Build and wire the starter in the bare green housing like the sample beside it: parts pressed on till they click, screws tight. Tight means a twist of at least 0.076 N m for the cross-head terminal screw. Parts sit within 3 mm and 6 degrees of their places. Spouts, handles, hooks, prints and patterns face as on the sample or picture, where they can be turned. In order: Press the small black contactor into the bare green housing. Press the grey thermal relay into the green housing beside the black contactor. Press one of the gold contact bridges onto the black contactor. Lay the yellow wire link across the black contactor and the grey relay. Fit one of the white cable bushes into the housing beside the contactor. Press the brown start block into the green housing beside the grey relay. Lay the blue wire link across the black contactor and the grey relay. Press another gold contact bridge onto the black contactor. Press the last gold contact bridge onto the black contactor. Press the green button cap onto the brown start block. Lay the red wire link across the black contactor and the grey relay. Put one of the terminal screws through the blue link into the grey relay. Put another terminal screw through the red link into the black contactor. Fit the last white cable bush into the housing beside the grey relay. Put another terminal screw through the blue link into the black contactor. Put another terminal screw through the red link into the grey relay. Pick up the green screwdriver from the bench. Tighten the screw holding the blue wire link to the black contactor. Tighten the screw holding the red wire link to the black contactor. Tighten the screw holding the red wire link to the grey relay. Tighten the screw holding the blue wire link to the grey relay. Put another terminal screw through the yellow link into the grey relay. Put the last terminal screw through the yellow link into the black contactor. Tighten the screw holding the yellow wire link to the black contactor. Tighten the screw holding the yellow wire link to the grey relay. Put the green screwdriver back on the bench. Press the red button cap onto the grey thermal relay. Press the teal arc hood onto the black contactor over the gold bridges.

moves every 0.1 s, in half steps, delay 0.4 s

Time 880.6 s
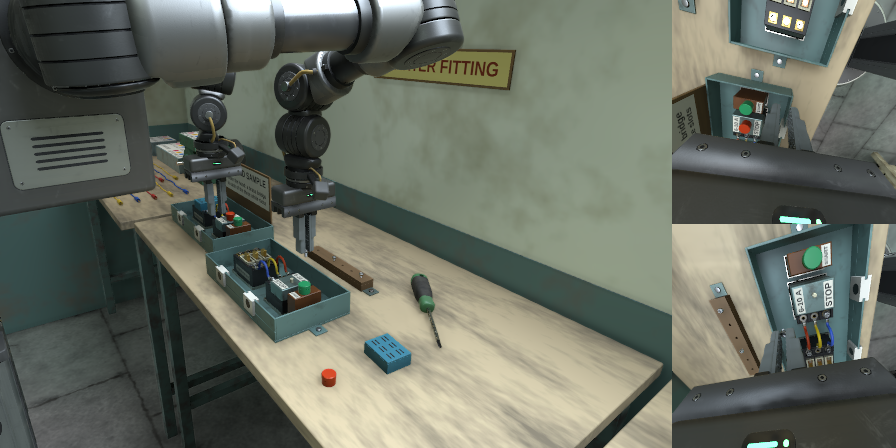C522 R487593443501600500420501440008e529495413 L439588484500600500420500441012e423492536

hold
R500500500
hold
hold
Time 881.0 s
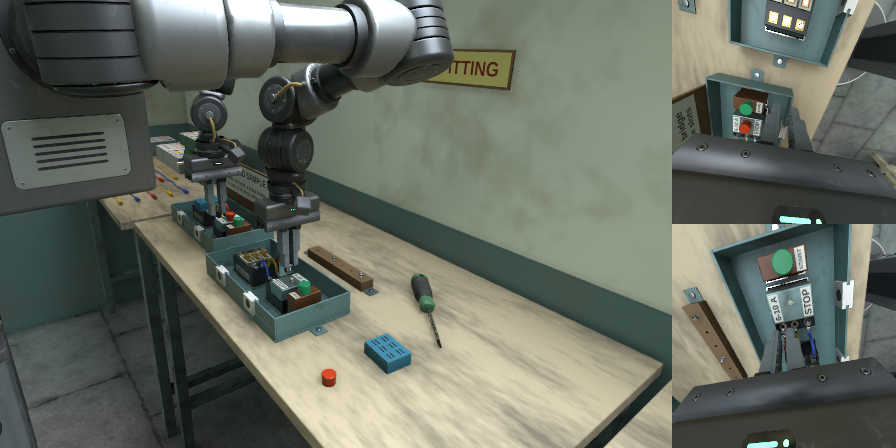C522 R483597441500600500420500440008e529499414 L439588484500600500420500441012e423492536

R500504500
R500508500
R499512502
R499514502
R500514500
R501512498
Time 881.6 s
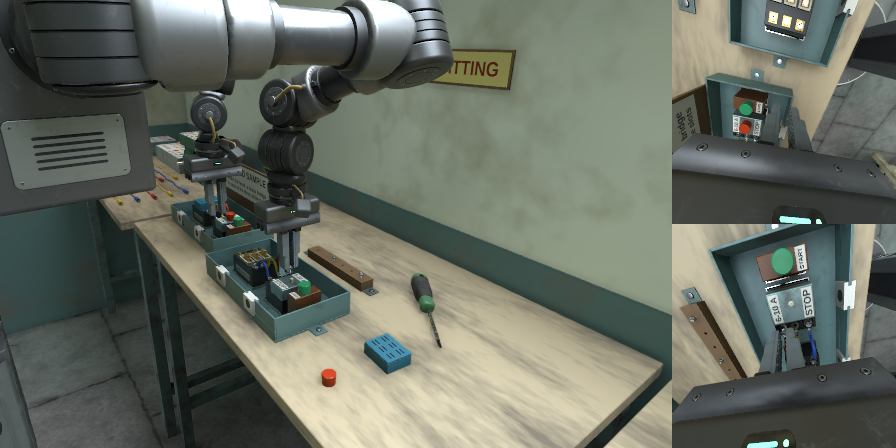C522 R483598441500600500420500440008e529500414 L439588484500600500420500441012e423492536

hold
hold
R502508501
R504504502
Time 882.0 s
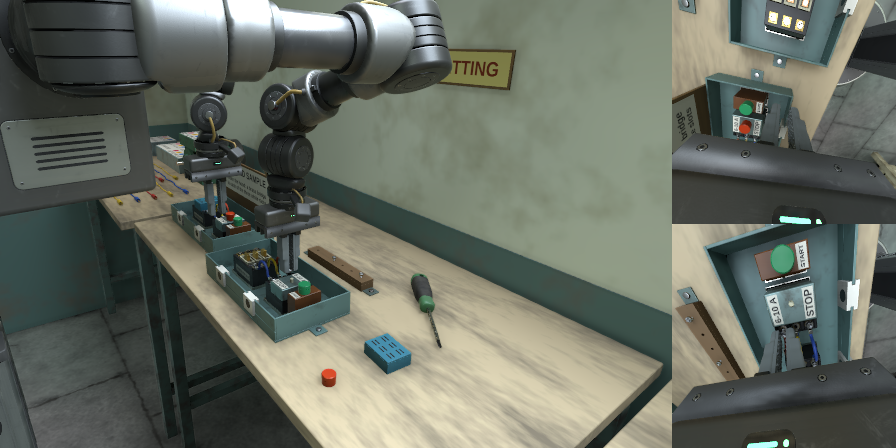C522 R483600441501600500420501440008e529501415 L439588484500600500420500441012e423492536

hold
R501504503
R497504501
hold
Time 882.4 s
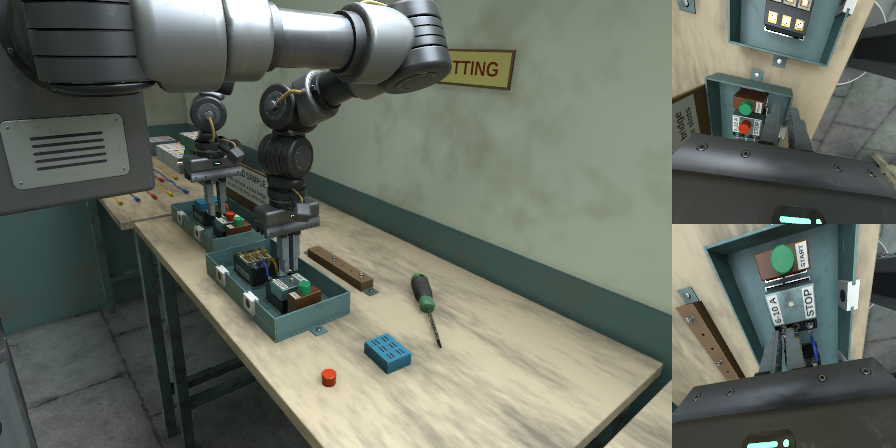C522 R483600441500600500420500440008e529501414 L439588484500600500420500441012e423492536

R496504498
R497504496
R500504496
hold
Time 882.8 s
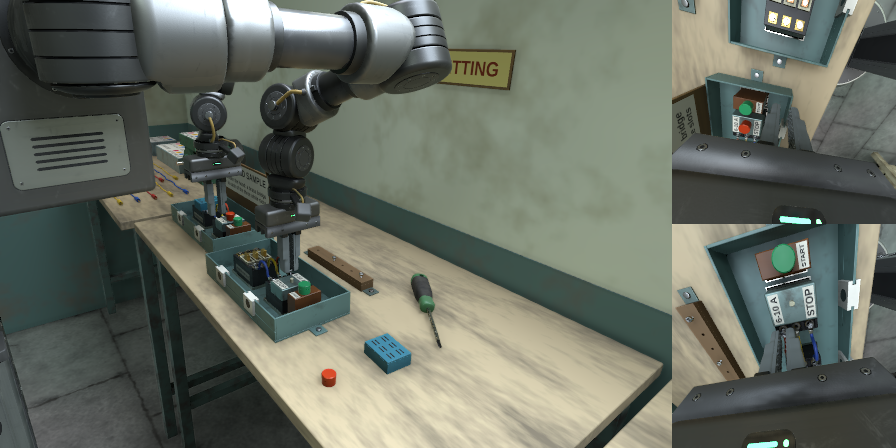C522 R483600442501600500420501440008e528501415 L439588484500600500420500441012e423492536

R504504497
hold
R504504500
hold
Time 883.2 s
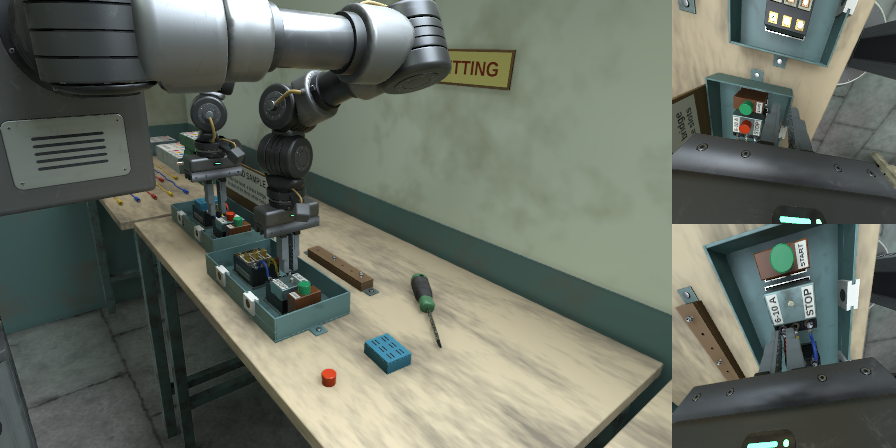C522 R483600442501600500420501440008e529501414 L439588484500600500420500441012e423492536

R499504502
R497506501
R498506499
hold
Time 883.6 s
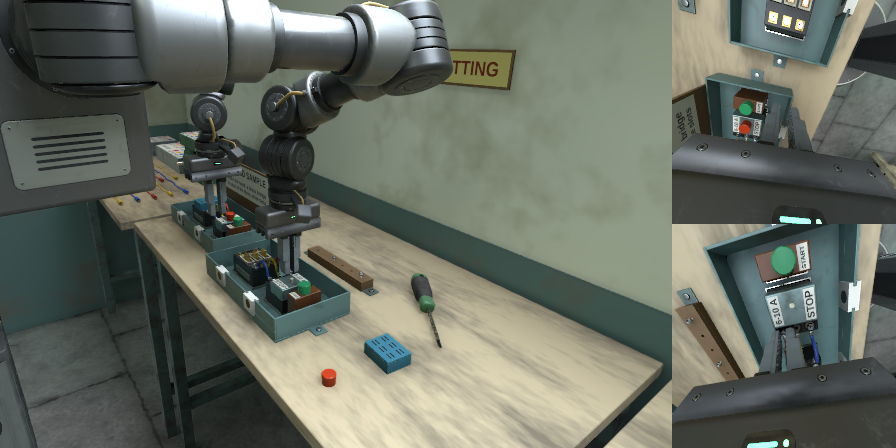C522 R484600441500600500420500440008e529501414 L439588484500600500420500441012e423492536

hold
hold
R500500500500500500510
R500500500500500500505
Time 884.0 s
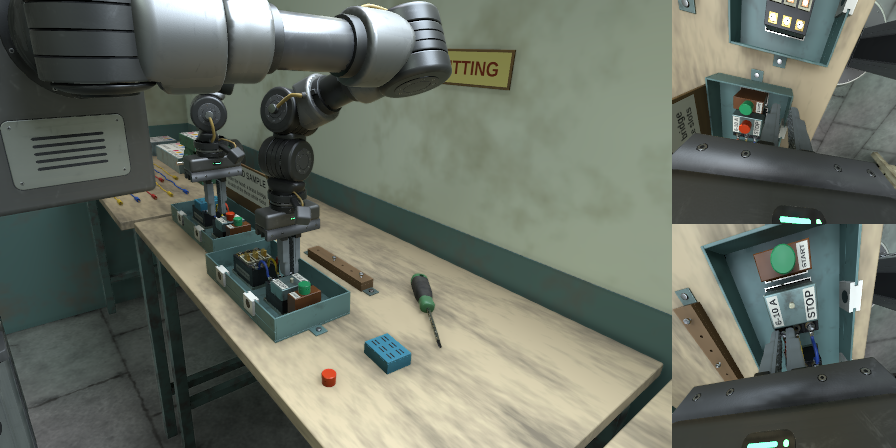C522 R484601441500600500420500440008e529502414 L439588484500600500420500441012e423492536

hold
hold
hold
hold
R500494500
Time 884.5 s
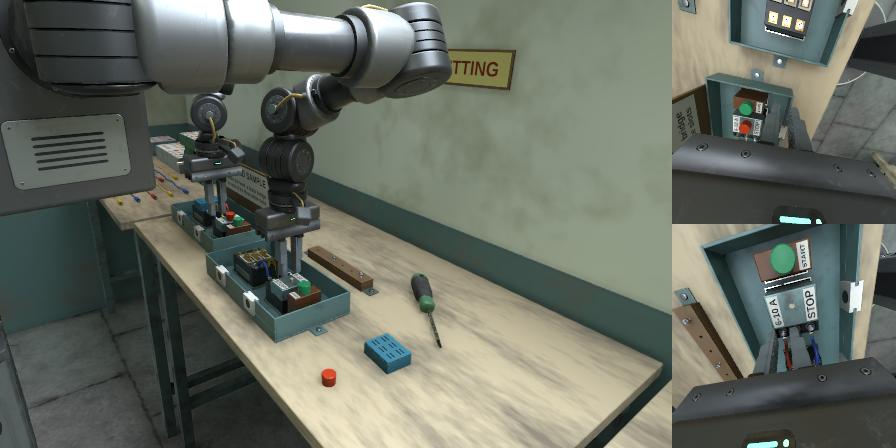C522 R484601441500600500420500440013e529502414 L439588484500600500420500441012e423492536

R500484500
R500468500
R498454499
R499450502
R500460500
R500476500e497474501
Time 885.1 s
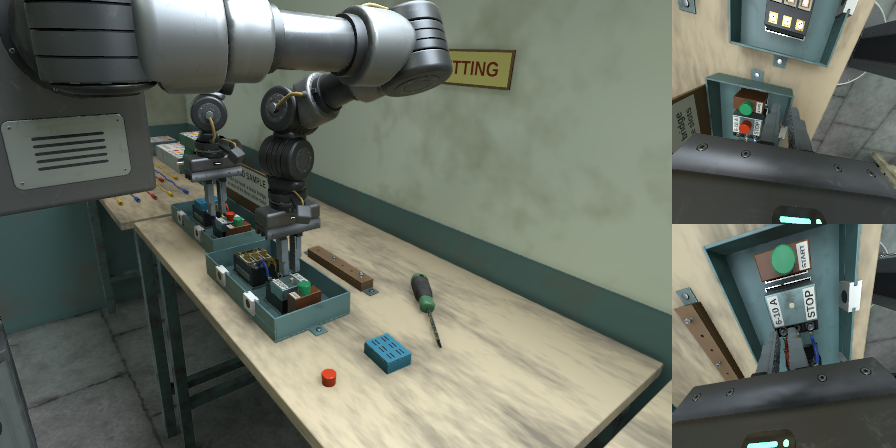C522 R484599441500600500420500440013e529500414 L439588484500600500420500441012e423492536

R500488500
hold
hold
hold
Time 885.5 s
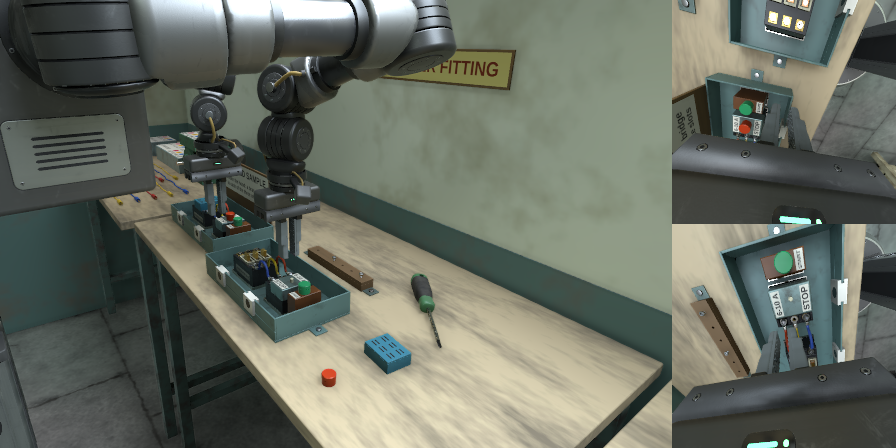C522 R483591441500600500420500440013e529493414 L439588484500600500420500441012e423492536

B499500495
B495500481
R499500497 B491500463
L502498496 B488500452
B489500455
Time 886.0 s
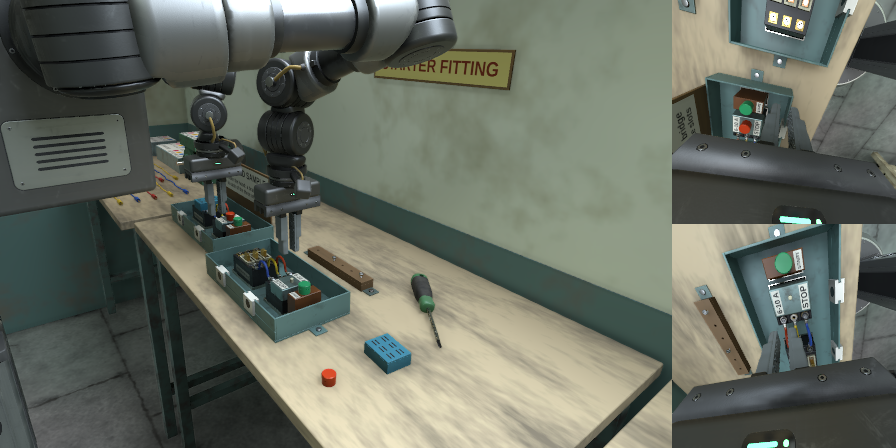C522 R484590441500600500420500440013e529492413 L439588484500600500420500441012e423492536

B493500471
hold
L499504508
hold
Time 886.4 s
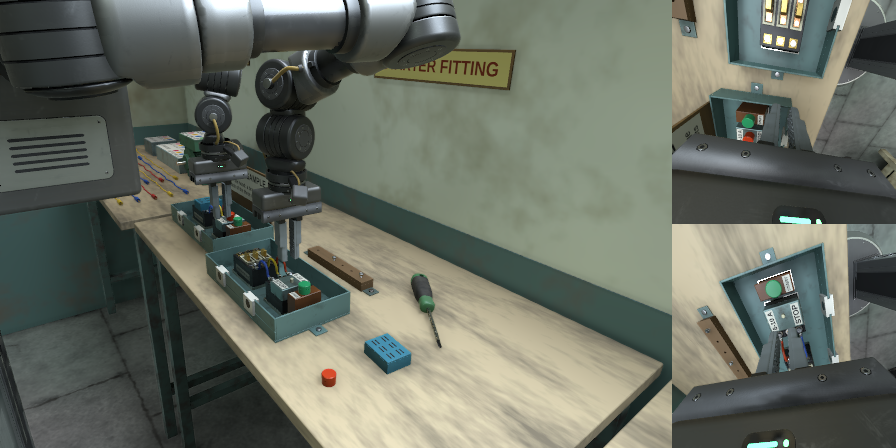C522 R484590429500600500414500449013e526492395 L445588477500600500414500449012e435492529

L498500499
hold
hold
hold
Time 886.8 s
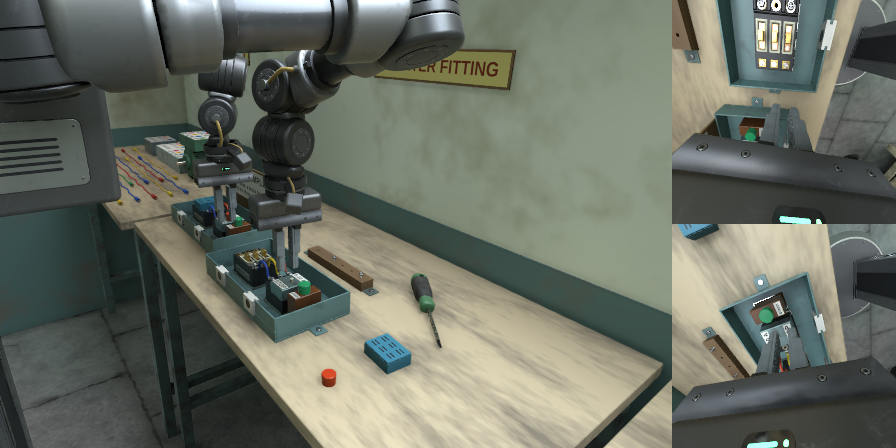C522 R485590426500600500412500452013e526492392 L447588475500600500412500452012e438492528

hold
hold
R500500500
hold
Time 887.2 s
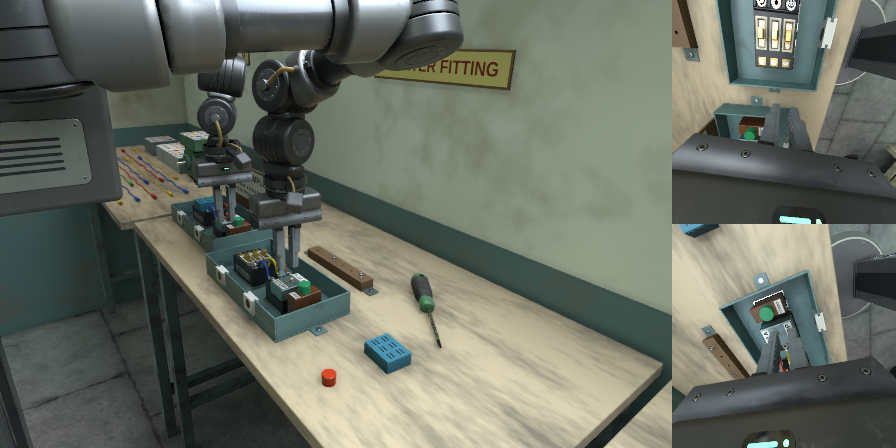C522 R484590425500600500412500452013e526492392 L446588474500600500412500452012e437492528

R506500500500502500538 L503494499498500499540
R518502503500504500500 L511486500493500495540
R542506507500510500500 L522468499486498493540
R570510511500516500500 L535446498475498486537
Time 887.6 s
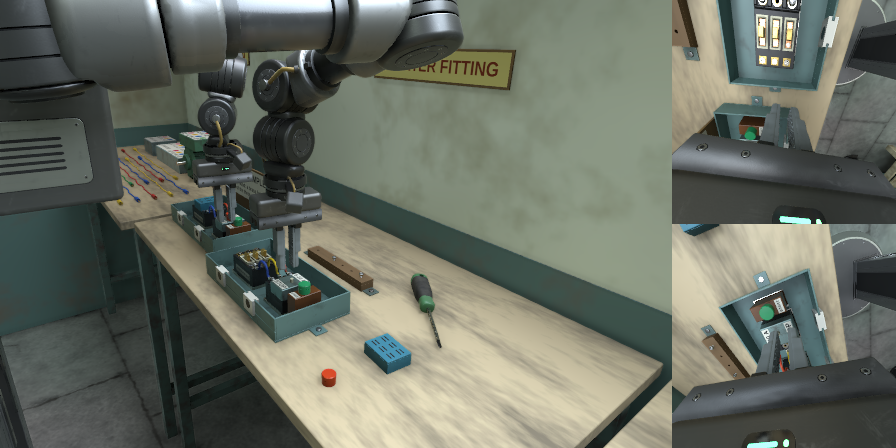C522 R485590426500600500412500452013e526492392 L446588474500600500412500452012e437492528

R598512513500522500500 L550424497465496480500
R622516517500526500500 L563406496456496475500
R633518520500530500500e515506461 L572392497451494471500
R639518522500532500500e509504476 L576384496449494470500
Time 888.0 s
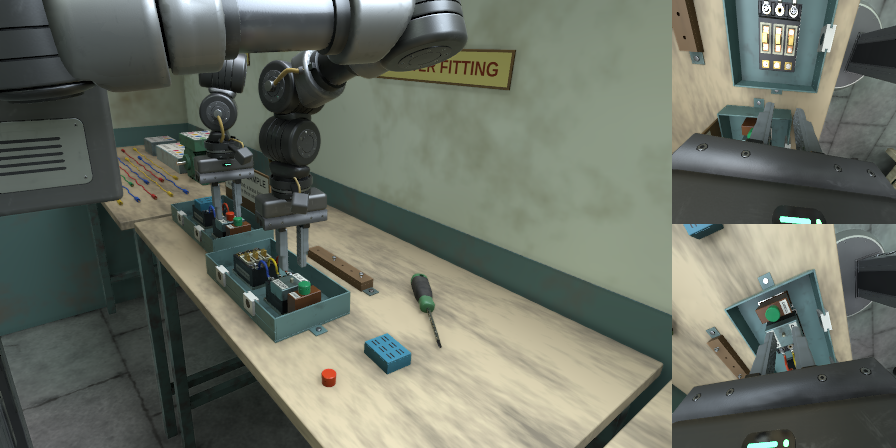C522 R490591427500600500410500456037e528493388 L449584474504600493413500452042e431489534

R641518523501532498500 L573388497451496471500
R637520521501530498500 L565400498457496473500e429508529
R623522518501528498500 L549424499465496479500
R603522515503522499500 L533446497476498485500
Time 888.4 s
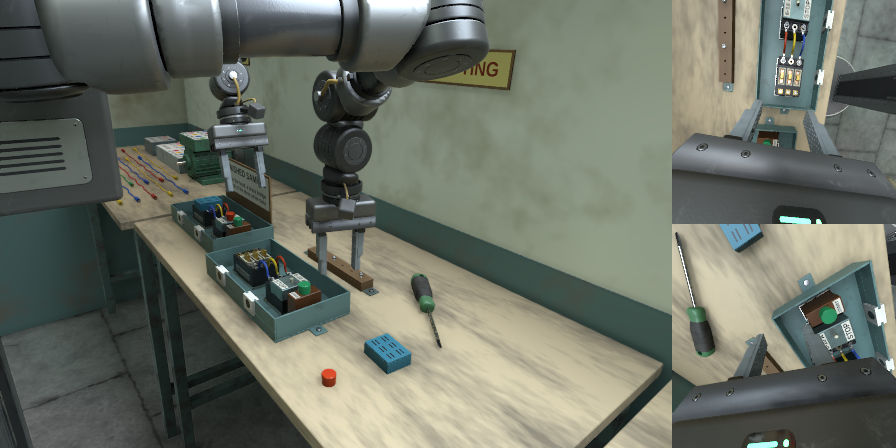C522 R514594430500600499404500473051e531495380 L462565473521591465414500449058e409487546

R572520512503516499500 L518470498486500493500
R542518507501510498500 L507486498
R518512504 L503496499
R506506502
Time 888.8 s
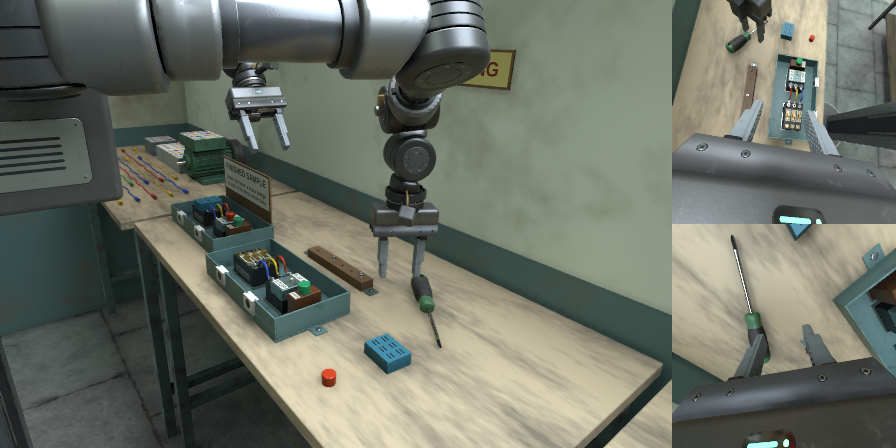C522 R540598434500600500400500493051e530499382 L474546473536574443416500446058e399488551

R500502500500500500500
hold
hold
R500510504
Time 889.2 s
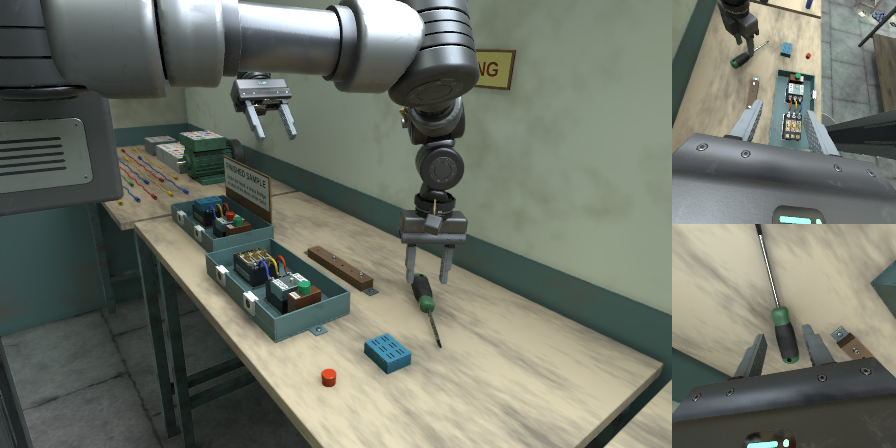C522 R548601435500600500400500499051e529502385 L475543473538571440415500447058e398489551

R500520506
R500534506
R501540503
R500544500
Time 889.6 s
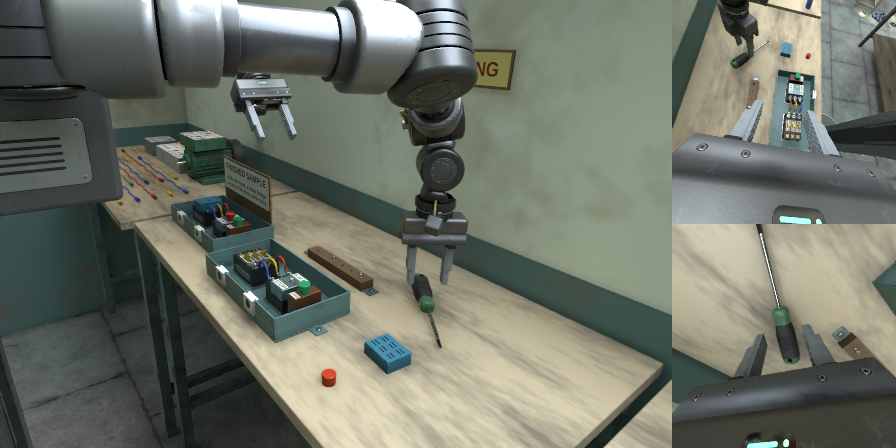C522 R548602436500600500400500499051e529502385 L475543473538571440416500447058e398489551

R500538500e491522514
R500528500
R500516500
hold
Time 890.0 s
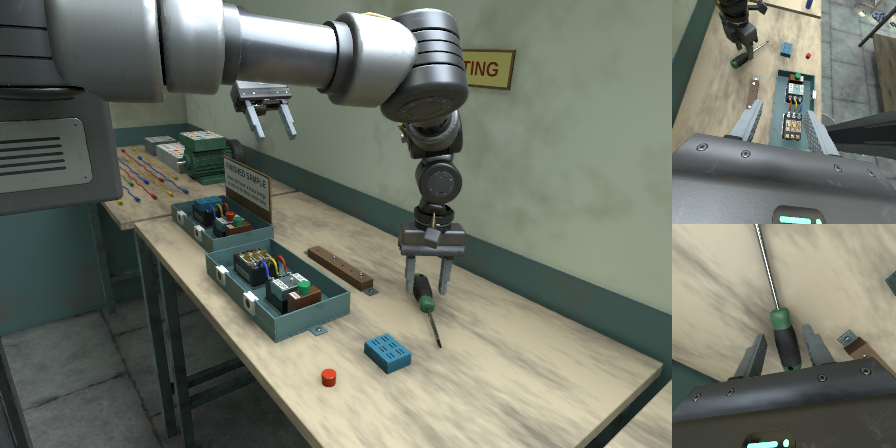C522 R548609436500600500400500499051e528508388 L475543473538571440416500447058e398489551

hold
hold
R500500500500500500460
R500500500500500500460
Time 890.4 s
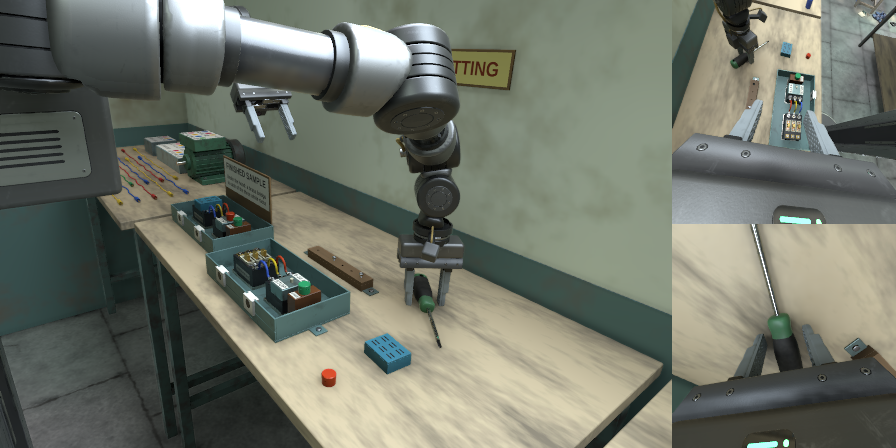C522 R548613436500600500400500499051e526510389 L475544473538571440415500447058e398488551

R500500500500500500460
R500500500500500500464
hold
hold
hold
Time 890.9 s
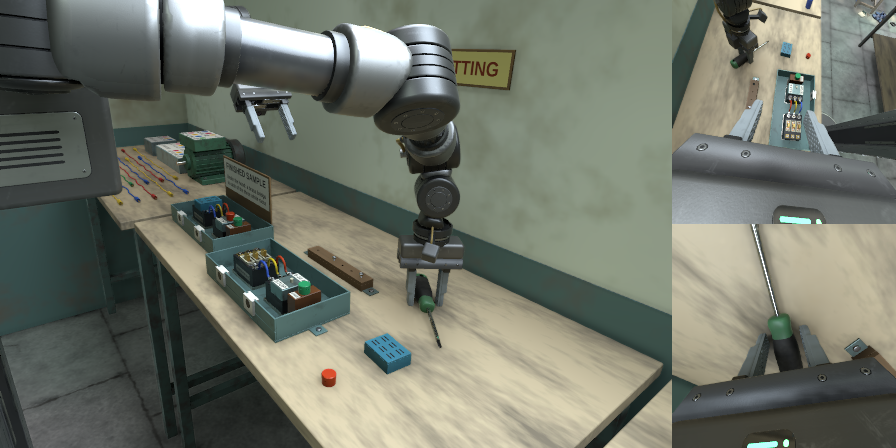C522 R548613436500600500400500499032e526510389 L475543473538571440415500447058e398488551

hold
R498492499
R495482502
R485466507504496500500
R468452512511492500500
R448438519519486501500
R428428529525482503500
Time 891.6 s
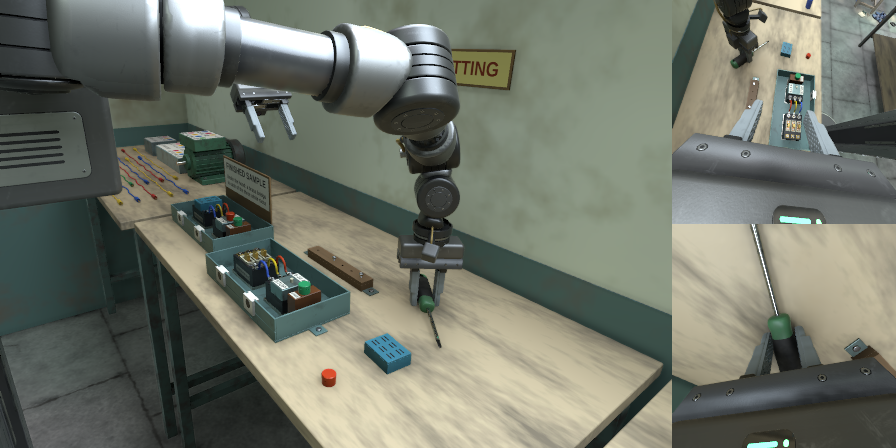C522 R548613436500600500400500499031e527509389 L475544473538571440416500447058e398488551

R410426535528478504500
R397424541532474506500e517466449
R393426541533472508500e513474454
R393426541534472511500e511478459
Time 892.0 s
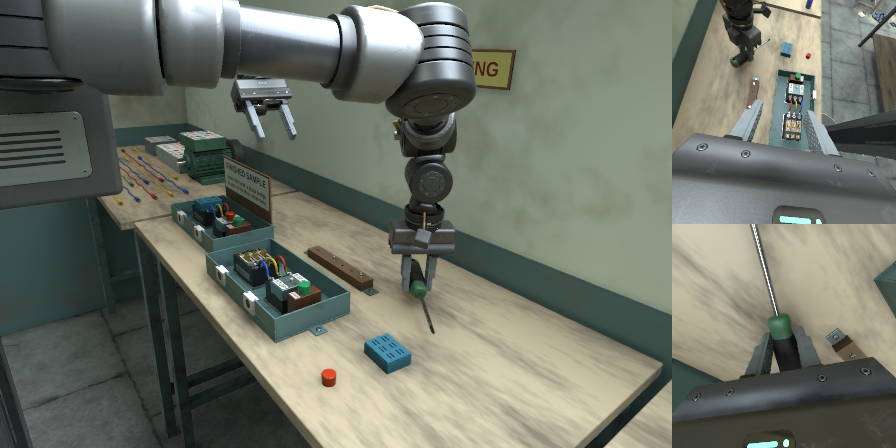C522 R540603439500600509400501492031e531502379 L475543473538571440415500447058e398488551

R390424542534472513500
R388424542534472513500
R390428538533474514500
R394428537530474516500
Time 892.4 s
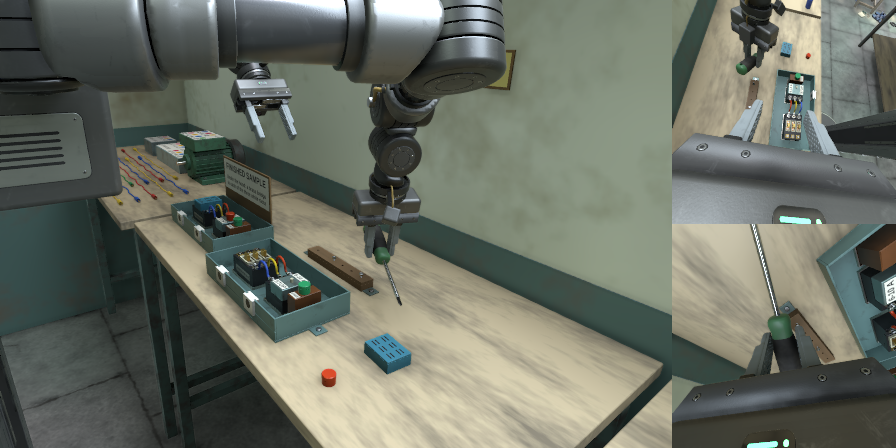C522 R521588447493595530403501475031e534496370 L475543473538571440415500447058e398488551

R405434533527476514500
R419444528523480513500e502502501
R444462520515486510500
R463474514510490508500
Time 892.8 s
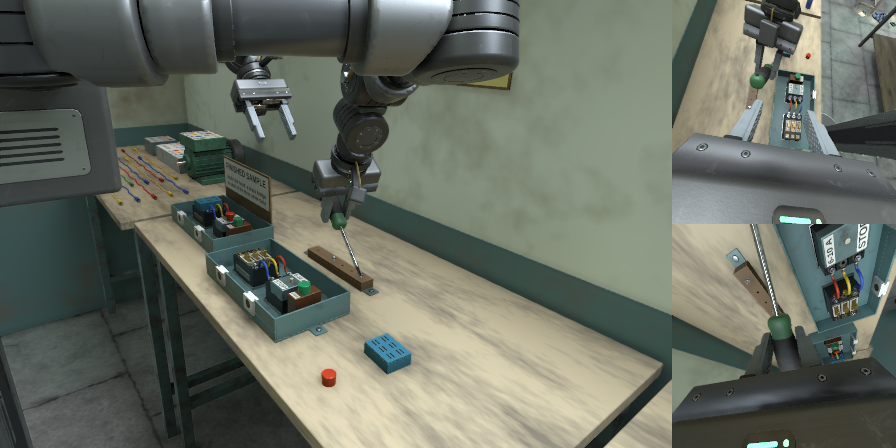C522 R499573455479585548409500458031e534496366 L475544473538571440415500447058e398488551

R483486506
hold
R500500500502500501500
hold
